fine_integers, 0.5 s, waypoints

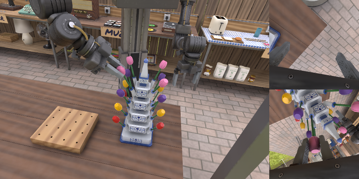R 572 -252 401, 3 74 -67, -89 33 33, 25. L 440 125 222, 0 0 -100, 0 100 0, 110. Camera 1062 -361 691, -76 26 -59, 27 96 7
57240,-25249,40098,-12907,21672,9429,2518,43990,12509,22243,-3,31413,6,11000

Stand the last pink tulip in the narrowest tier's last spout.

57174,-25112,39882,-12905,21672,9427,2034,44000,12498,22242,5,31413,7,11000
